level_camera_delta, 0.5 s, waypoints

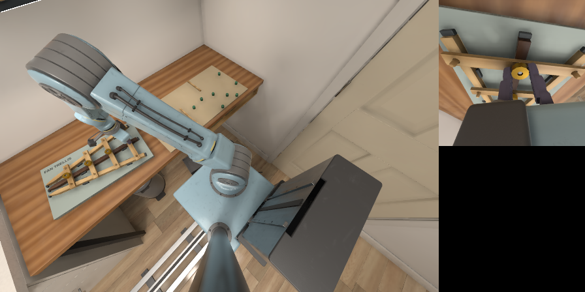R -454 613 336, -1 100 0, 85 0 -52, 25. Base. Camera 1546, 0 90 44, 100 0 0

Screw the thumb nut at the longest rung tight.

R503500503500543500475 B500500500
